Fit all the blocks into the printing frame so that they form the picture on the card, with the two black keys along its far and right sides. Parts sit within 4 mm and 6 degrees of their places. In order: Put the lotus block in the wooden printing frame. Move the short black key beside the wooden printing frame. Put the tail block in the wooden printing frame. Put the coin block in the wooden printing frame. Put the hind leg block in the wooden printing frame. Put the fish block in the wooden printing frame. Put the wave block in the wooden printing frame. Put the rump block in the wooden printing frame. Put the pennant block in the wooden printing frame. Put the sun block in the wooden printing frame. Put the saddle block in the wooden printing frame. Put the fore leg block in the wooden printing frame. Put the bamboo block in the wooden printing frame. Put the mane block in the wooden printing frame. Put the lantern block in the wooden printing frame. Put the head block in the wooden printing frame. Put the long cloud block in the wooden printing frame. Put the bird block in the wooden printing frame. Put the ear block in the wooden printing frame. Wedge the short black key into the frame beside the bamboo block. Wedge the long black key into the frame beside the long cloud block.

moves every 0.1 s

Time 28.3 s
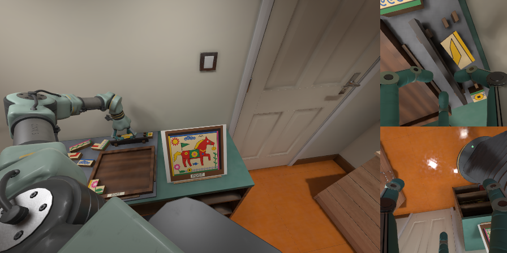C542 R613583232500600500415500552142t500418647i571541647m429541647e633549169 L410650388500600500485500599039t500528633i524486633m476486633e393559328

L501519498
L501516499
L501514498
L500509498
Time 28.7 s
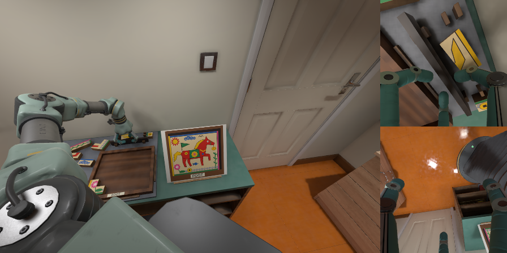C542 R613583232500600500415500552142t500418647i571541647m429541647e633549169 L411656388500600500485500599039t500528633i524486633m476486633e395561329

L500506499
hold
hold
hold
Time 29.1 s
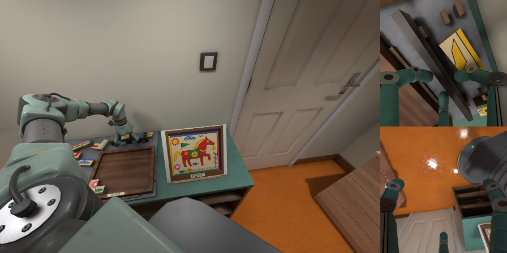C542 R613583232500600500415500552142t500418647i571541647m429541647e633549169 L411658388500600500485500599039t500528633i524486633m476486633e395562330

Lt500496500i496502500m504502500
Lt500488500i489506500m511506500
Li489506500
Lt500490500i490506500m510506500
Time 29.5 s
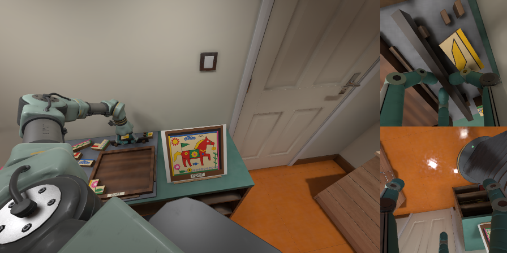C542 R613583232500600500415500552142t500418647i571541647m429541647e633549169 L411658388500600500485500599019t500517633i515491633m485491633e395562330

Lt500494499i495503499m505503499
Lt500503499i498501498m502501498
Lt500500497i495504495m505504495
Lt500496495i492506493m508506493
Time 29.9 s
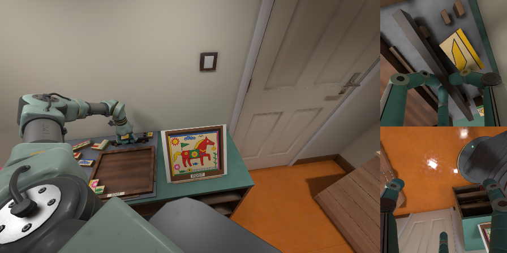C542 R613583232500600500415500552142t500418647i571541647m429541647e633549169 L411658388500600500485500599013t500518632i511493631m490493631e395562330

Lt500494495
L500498499t500492496i494506496m506506496
Lt500492496i496506497m504506497
Lt500491496
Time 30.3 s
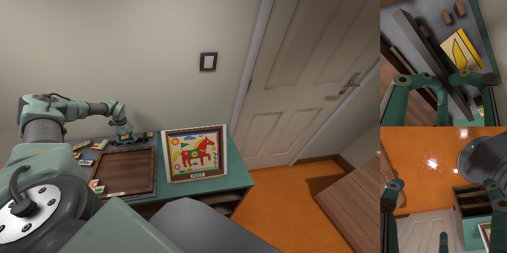C542 R613583232500600500415500552142t500418647i571541647m429541647e633549169 L411658388500600500485500599008t500517632i508494630m493494630e395562330

Li496507497m503507497
Li497507497
hold
L500495499
L500491499i497508496m503508496
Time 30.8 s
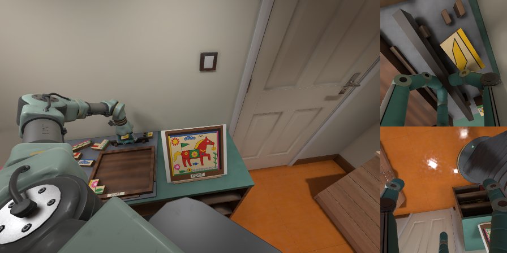C542 R613583232500600500415500552142t500418647i571541647m429541647e633549169 L411658388500600500485500599008t500517632i508494631m493494631e395562330

L500482499
L500475500
L500469500t500492494i498508496m502508496
L500469497
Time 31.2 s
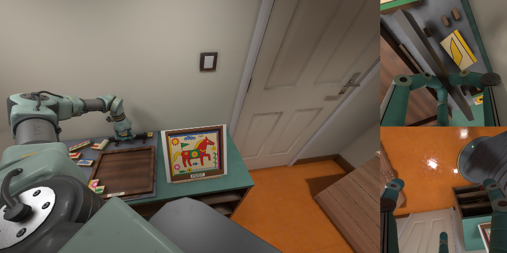C542 R613583232500600500415500552142t500418647i571541647m429541647e633549169 L411650388500600500485500599008t500517632i508494631m493494631e393560328

L500474490
L499482482i499508497m501508497
L498490476
L498495475
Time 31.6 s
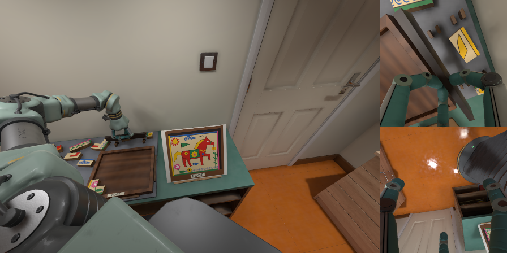C542 R613583232500600500415500552142t500418647i571541647m429541647e633549169 L410644382500600500485500599008t500518632i508495631m493495631e388558322

L499497482
hold
hold
L500499499
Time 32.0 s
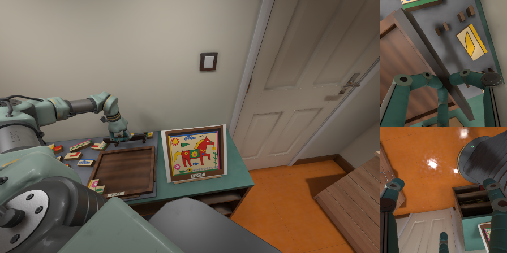C542 R614583232500600500415500552142t500418647i571541647m429541647e633549169 L410644379500600500485500599008t500518632i508495631m493495631e385559319

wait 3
L500498498
L500498498
hold
hold
L500501499
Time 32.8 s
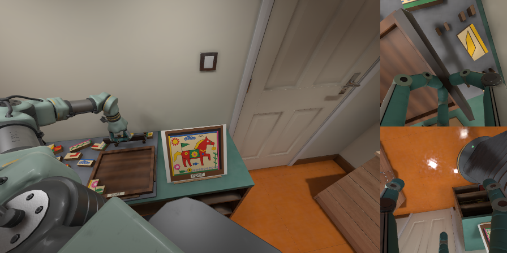C542 R613583232500600500415500552142t500418647i571541647m429541647e633549169 L410644379500600500485500599008t500518632i508495631m493495631e385559319

L500505498
L500512497t500490493i500508497m500508497
L500517497
L500520497
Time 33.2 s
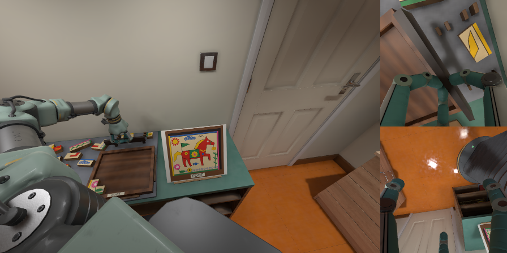C542 R613583232500600500415500552142t500418647i571541647m429541647e633549169 L410648379500600500485500599008t500518632i508495631m493495631e385559320

L500521498
L501519498
L500516499
L500511499501500500500
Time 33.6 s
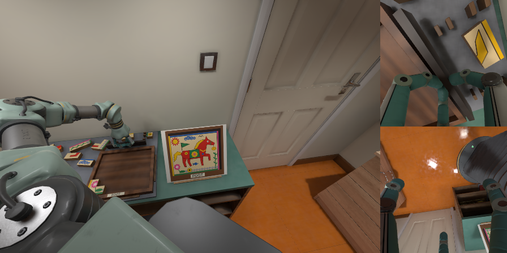C542 R613583232500600500415500552142t500418647i571541647m429541647e633549169 L410655378500600499485501599008t500518632i508495631m493495631e388560322

L500508499
L500505499
L500503499
hold
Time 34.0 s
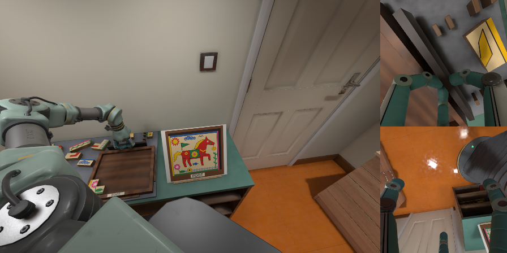C542 R613583232500600500415500552142t500418647i571541647m429541647e633549169 L410658379500600500485500599008t500518632i508495631m493495631e388561323

hold
hold
Lt500494497i500503499m500503499
Lt500500501i499500500m501500500
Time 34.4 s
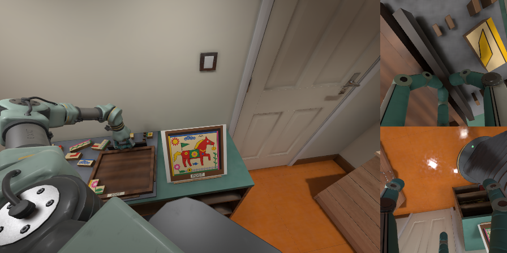C542 R613583232500600500415500552142t500418647i571541647m429541647e633549169 L410658379500600500485500599008t500518632i508495631m493495631e388561323

L500497499t500502500i501499500m499499500
L500492499t500503500i503499500m497499500
L500484499t500504499i504498500m496498500
L500477500500499500500t500499500i501500500m499500500
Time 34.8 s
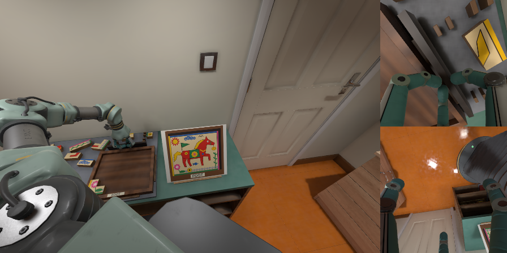C542 R613583232500600500415500552142t500418647i571541647m429541647e633549169 L410655378500600500485500599015t500522632i510493631m490493631e388561322

L499472504500494500500t500507500i509495501m490495501
L498472510500487500500t500512503i516491501m483491501
L496477522501474500500t500511501i516492501m484492501
L495484534501462500500t500505501
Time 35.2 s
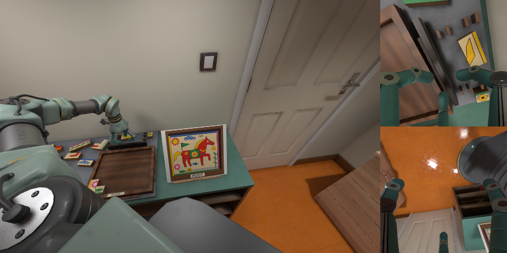C542 R614583232500600500415500552142t500418647i571541647m429541647e633549170 L409647383500600501466499594043t500532634i525486632m475485632e387559322

L494491542502454500500i505498501
L494495543502453500500
L494498533501462500500t500500499
L496498523501473500500e522501520
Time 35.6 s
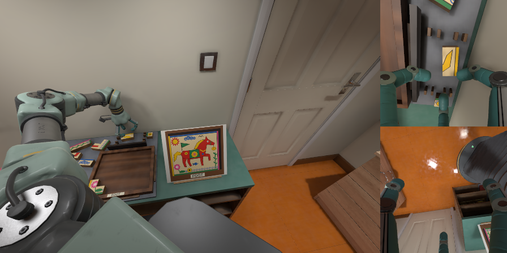C542 R613583232500600500415500552142t500418647i571541647m429541647e633549169 L407646397500600502424499565047t500532633i527484633m473484632e396560330

L497498511501486500500
hold
hold
hold
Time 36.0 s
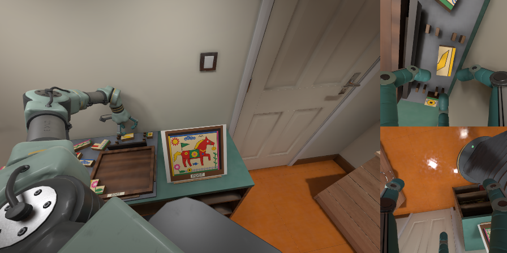C542 R613583232500600500415500552142t500418647i571541647m429541647e633549169 L407646399500600503419498558047t500532633i527484633m473484632e399560333

hold
L500503499
L500507500
L500514501
L500519503
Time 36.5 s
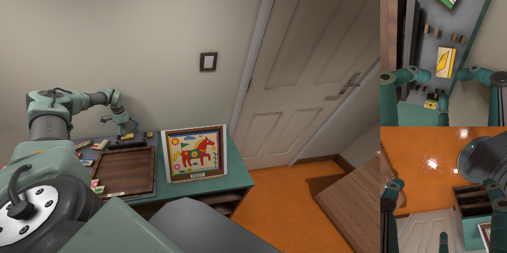C542 R613583232500600500415500552142t500418647i571541647m429541647e633549169 L407648399499600503419498559047t500532633i527484633m473484632e399561333

L500522503
L500523502
L500520500
L500516499
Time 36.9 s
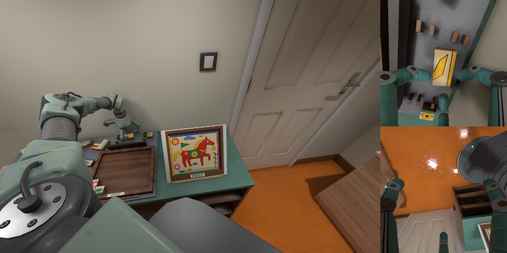C542 R613583232500600500415500552142t500418647i571541647m429541647e633549169 L407656400499600502419498559047t500532633i527484633m473484632e403565336

L500510499
L500506499
hold
hold
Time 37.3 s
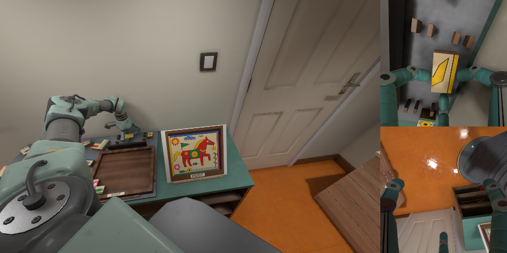C542 R613583232500600500415500552142t500418647i571541647m429541647e633549169 L407660401499600503419498559047t500532633i527484633m473484632e405567337

hold
Lt500496500i496502500m503502501
Lt500488500i490506500m510506501
Li489506500m510506500
Lt500499499i498501499m504502499
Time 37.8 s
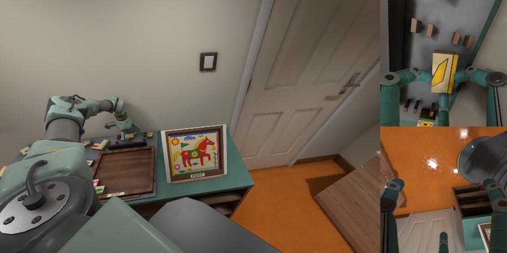C542 R613583232500600500415500552142t500418647i571541647m429541647e633549169 L407660401499600503419498559038t500527634i524486635m477487634e405567337

Lt500498497i496503496m502501497
Lt500495496i494505494m505503495
L500499499t500493497i492506495m505503496
hold
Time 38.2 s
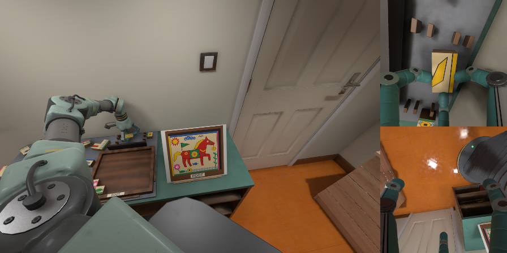C542 R613583232500600500415500552142t500418647i571541647m429541647e633549169 L407660401499600503419498559037t500527633i524485633m479488631e405567337

hold
Lm504502499
Li493507495
L501499499
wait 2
L500496499
L500492499
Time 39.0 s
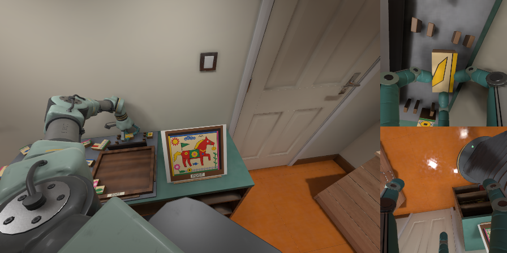C542 R613583232500600500415500552142t500418647i571541647m429541647e633549169 L407659401499600503419498559037t500527633i524486633m479488632e405567337

L500484499
L500477498500499500500
L499472493500496500500t500493496i493508495m503500499
L497472485500491500500
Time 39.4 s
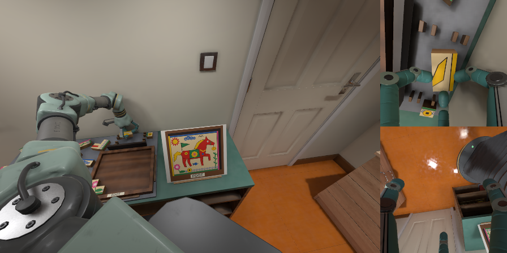C542 R613583232500600500415500552142t500418647i571541647m429541647e633549169 L407652400499600503418498557036t500527633i524486633m480488632e402564335

L491477471500483500500
L487484458499474499500i494508496m502501499
L483491444499465499500
L481495436499460499500
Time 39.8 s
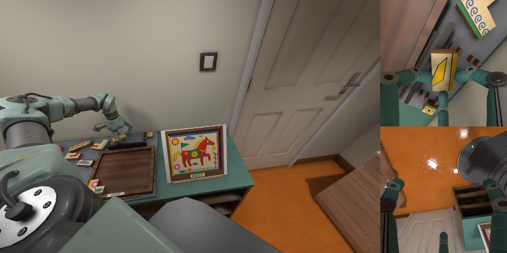C542 R613583232500600500415500552142t500418647i571541647m429541647e633549169 L402648385499600502404499528036t500527633i524486633m480488632e389560324

L480497431499457499500
L480498431499455499500e462505439
L480498431499455499500m501501500
L480499431499456499500
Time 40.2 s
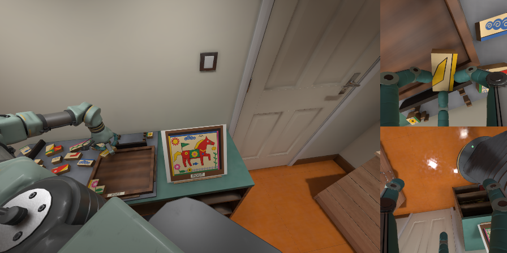C542 R614583232500600500415500552142t500418647i571541647m429541647e633549170 L395647362499600501403499476036t500527633i524486633m480488632e375561303

L482499436499459499500
L484499443499464499500
L488499458499472500500e489504460
L491499471499481500500
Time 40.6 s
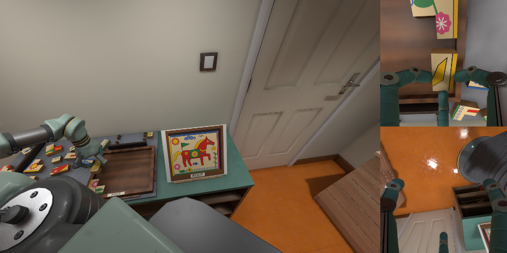C542 R614583232500600500415500552142t500418647i571541647m429541647e633549170 L390647344499600500421500439036t500527633i524485633m480488632e368562284

L496499486t500495497i496507497m499500500
L498499494
hold
Lt500496498i497504498m500500499
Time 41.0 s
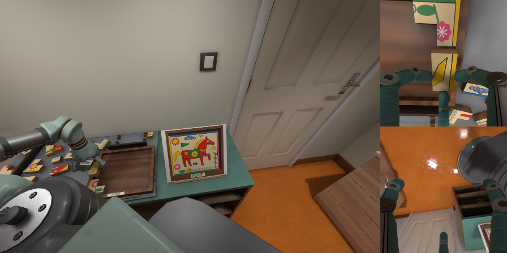C542 R614583232500600500415500552142t500418647i571541647m429541647e633549170 L389647341499600500424500435037t500527633i524486633m479488632e367563280

L500498499
hold
L500500499500499500500
L499503500
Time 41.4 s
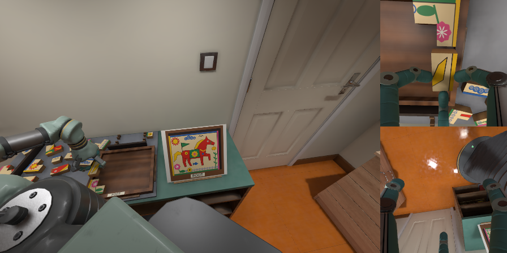C542 R614583232500600500415500552142t500418647i571541647m429541647e633549170 L389647341499600500424499435037t500527633i524485633m479488631e367563280

L499508500
L499512500
L500515499
L500515499
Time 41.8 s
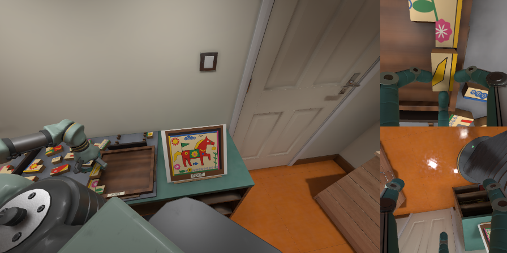C542 R614582232500600500415500552142t500418647i571541647m429541647e633549170 L389652342499600500425499434037t500527633i524485633m479488631e367564281

L500513499
L500511499
L500508498
L499505497501499499500
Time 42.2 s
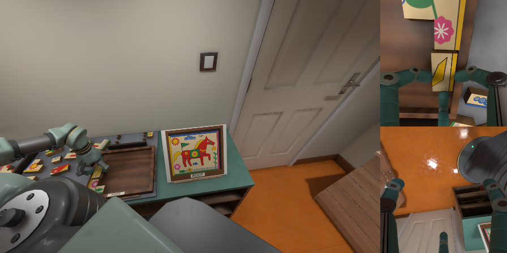C542 R614582232500600500415500552142t500418647i571541647m429541647e633549170 L389656342499600500425499434037t500527633i524485633m479488631e368564283

L498503496
L498501496
L498500497i496505497
Li495506497m501501500
Lt500495497m502501499
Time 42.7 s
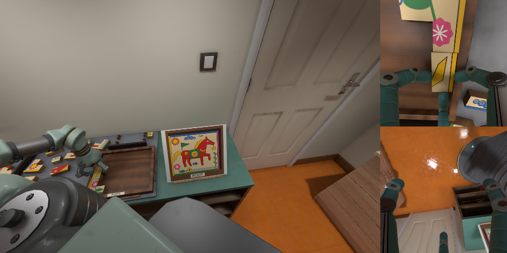C542 R614583232500600500415500552142t500418647i571541647m429541647e633549170 L388657341500600500425501434037t500527633i524485633m479488631e367565282

Li494507496m503502499
Lt500494497i493507496
Lt500495498i494506497
Lt500498499i498502499m501501500
Lt500501500i501500500m499500500
L500497498499500501500t500503500i502499500m498499500
L500493499499501501500t500504500i503498500m497498500
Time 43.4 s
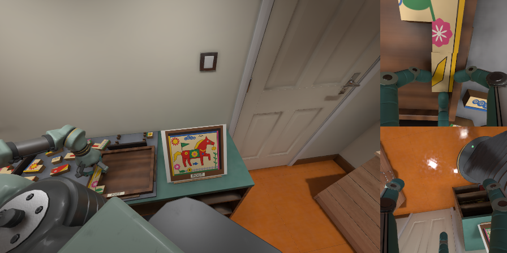C542 R614583232500600500415500552142t500418647i571541647m429541647e633549170 L388657341500600500425500434039t500528633i525485633m479487631e367565282

L505485504500504500500t500504500i503498501m497498500
L511479512500508500500t500503500i503499501m497498500e501497506
L522475524500515500500t500505505i506497507m492496508
L532475536500523500500t500507507i505498506m492496509
